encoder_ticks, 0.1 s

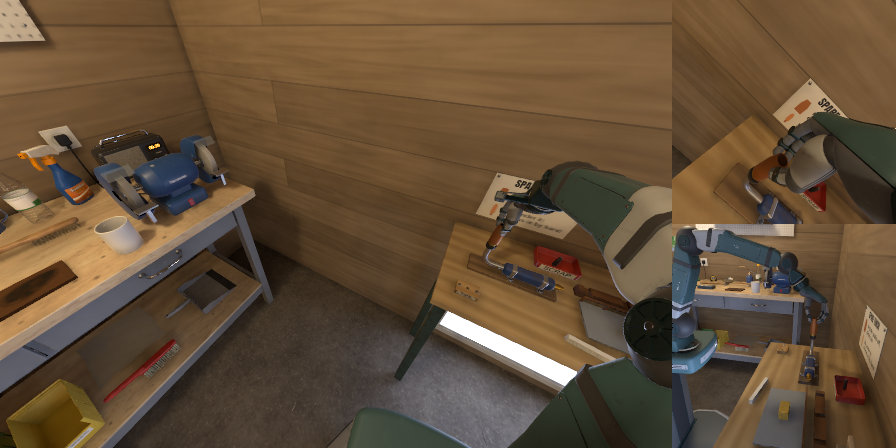R joints 6 10 95 37 0, 623 -42 168, 1 0 -100, 99 -10 1, 14, tips 14 32 124, 24 61 125, 6 62 125. Torso joints 473. Base. Camera 17 206 583, 69 29 -66, 39 -92 0
2113,2166,3131,2468,2048,14,14,32,124,24,61,125,6,62,125,473,0,0,2048

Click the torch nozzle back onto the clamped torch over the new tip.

2112,2175,3147,2451,2049,0,18,64,110,21,47,119,5,42,115,473,0,0,2048
